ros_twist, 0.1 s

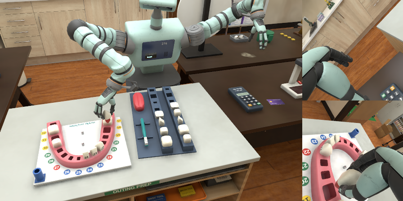R 592 -344 138, -1 0 -100, 38 -93 0, 23, tips 13 21 104, 17 57 105, 3 57 105. L 417 414 293, 0 0 -100, -100 0 0, 81, tips 13 10 103, 18 -89 104, 3 -90 105. Base. Camera 1347 -363 733, -79 21 -58, 26 97 0

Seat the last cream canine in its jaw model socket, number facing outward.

right_twist: {linear: {x: 0.117, y: -0.244, z: 0.000}, angular: {x: 0.07, y: -0.04, z: 0.40}}
right_gripper: {position: 0.009}
right_thumb: {thumb_x: -0.017, thumb_y: 0.008, thumb_z: 0.006}
right_index: {index_x: 0.000, index_y: 0.000, index_z: 0.000}
right_middle: {middle_x: 0.000, middle_y: 0.000, middle_z: 0.000}
left_twist: {linear: {x: 0.000, y: 0.000, z: 0.000}, angular: {x: 0.00, y: 0.00, z: 0.00}}
left_gripper: {position: 0.081}
left_thumb: {thumb_x: 0.000, thumb_y: 0.000, thumb_z: 0.000}
left_index: {index_x: 0.000, index_y: 0.000, index_z: 0.000}
left_middle: {middle_x: 0.000, middle_y: 0.000, middle_z: 0.000}
cmd_vel: {linear: {x: 0.000, y: 0.000}, angular: {z: 0.00}}
